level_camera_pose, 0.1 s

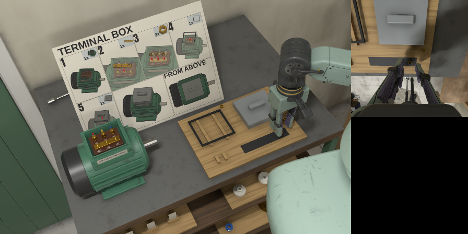R 213 940 699, 0 100 0, 91 0 41, 28. Base. Camera 1855, -6 78 62, 100 8 0
R553735425500600500591500541028 B500500500

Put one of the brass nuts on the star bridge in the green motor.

R553737425500600500592500540015
